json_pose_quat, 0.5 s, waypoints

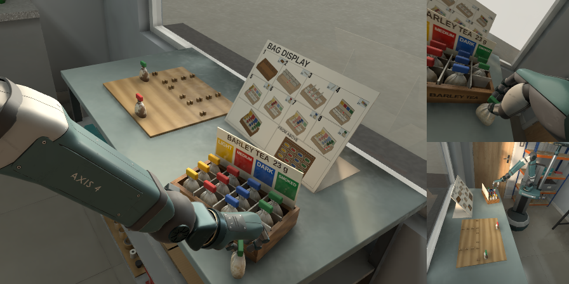R 301 -441 76, 26 -12 -96, 20 -96 18, 14, tips 15 32 124, 21 60 125, 4 62 125. Base. Camera -158 -341 642, 82 -6 -57, -4 -100 5
{"arm": {"position": [0.301, -0.441, 0.076], "rotation": [0.076, 0.983, 0.109, 0.126], "gripper": 0.014, "thumb": [0.015, 0.032, 0.124], "index": [0.021, 0.060, 0.125], "middle": [0.004, 0.062, 0.125]}, "base": [0.000, 0.000, 0.000]}

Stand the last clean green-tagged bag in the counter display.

{"arm": {"position": [0.303, -0.439, 0.074], "rotation": [0.105, 0.949, 0.297, -0.029], "gripper": 0.006, "thumb": [0.015, 0.037, 0.123], "index": [0.021, 0.057, 0.124], "middle": [0.004, 0.060, 0.125]}}
